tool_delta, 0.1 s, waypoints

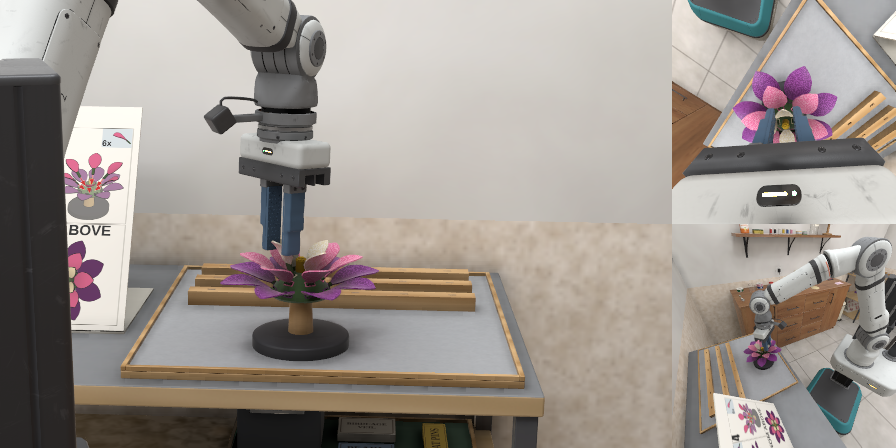R -59 322 1252, -3 100 -5, -66 1 75, 25. Camera 464, 0 23 97, 100 -1 0

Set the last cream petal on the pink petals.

R497500505499502499496
